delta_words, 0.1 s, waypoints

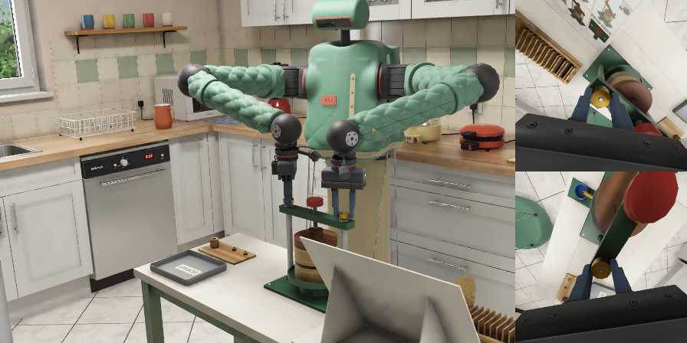R 67 497 1678, -1 100 0, -13 0 -99, 31. L 208 497 1523, 0 100 0, -94 0 34, 31. Base. Camera 762, -1 24 97, 100 5 0

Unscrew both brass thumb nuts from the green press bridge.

R down 1 near 1 ccw 50 close 12 L right 1 down 2 ccw 50 close 12 B500500500
